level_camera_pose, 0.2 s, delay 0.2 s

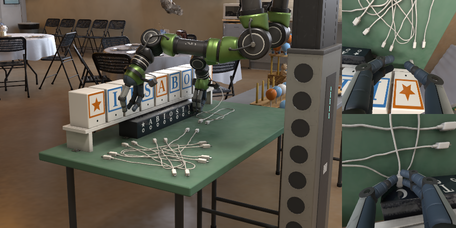R 125 492 2124, -12 99 -9, -45 -14 -88, 6, tips 0 -11 144, 12 11 146, -12 13 147. L -148 367 1614, -22 97 13, -53 0 -85, 21, tips 0 20 145, 12 -18 146, -12 -18 146. Base. Camera 1328, 0 24 97, 100 1 0
R531623781488599491455486412006t500500500i500500500m500500500 L463592654478597513447500415021t500500500i500500500m500500500 B500500500

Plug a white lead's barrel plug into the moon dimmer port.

R531623781487599491455486412023t500490501i500510501m500507499
